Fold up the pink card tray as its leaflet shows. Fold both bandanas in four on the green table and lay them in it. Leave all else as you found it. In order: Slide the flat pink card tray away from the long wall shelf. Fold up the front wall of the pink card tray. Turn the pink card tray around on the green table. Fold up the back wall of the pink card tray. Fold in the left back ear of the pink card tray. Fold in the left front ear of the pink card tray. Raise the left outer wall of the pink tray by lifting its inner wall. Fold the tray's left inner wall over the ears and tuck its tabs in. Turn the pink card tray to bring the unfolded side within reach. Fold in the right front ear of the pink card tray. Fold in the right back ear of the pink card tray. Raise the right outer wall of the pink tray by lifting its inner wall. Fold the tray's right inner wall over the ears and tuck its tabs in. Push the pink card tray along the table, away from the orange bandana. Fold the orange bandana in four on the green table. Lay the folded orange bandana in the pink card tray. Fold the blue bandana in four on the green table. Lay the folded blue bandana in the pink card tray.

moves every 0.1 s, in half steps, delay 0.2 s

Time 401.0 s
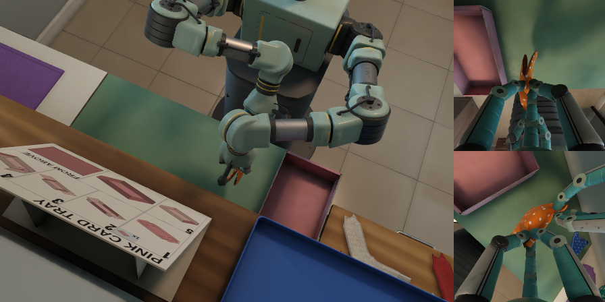C567 R522747364479583448403475500002t500493647i509504649m492508647e465681410 L511746345502600507400502494001t500507647i505492647m491501647e577688352

B499552500
R498496504 B499544500
B499534500
B499521500
hold
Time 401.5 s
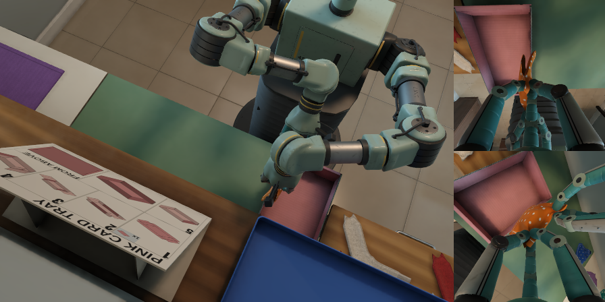C567 R547746352478583448403475500002t500493647i509504649m492508647e491681398 L537746332502600507400502495001t500507647i505492647m491501647e603688339

hold
hold
hold
hold
hold
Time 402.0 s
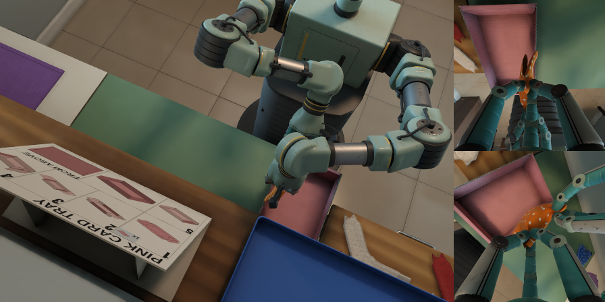C567 R548746352479583448403476500002t500493647i509504649m492508647e495681396 L538746332502600507400503495001t500507647i505492647m491501647e607688337

hold
hold
hold
hold
hold
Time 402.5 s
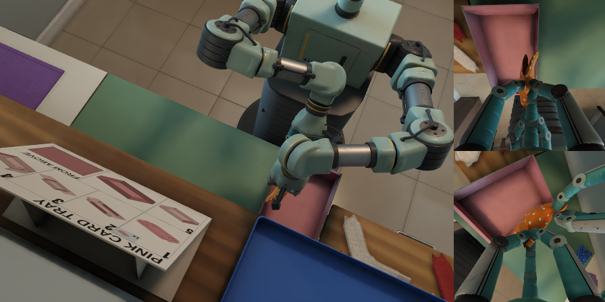C567 R549746351479583448403475500002t500493647i509504649m492508647e496681396 L539746331502600507400502495001t500507647i505492647m491501647e608688337

hold
hold
hold
hold
hold
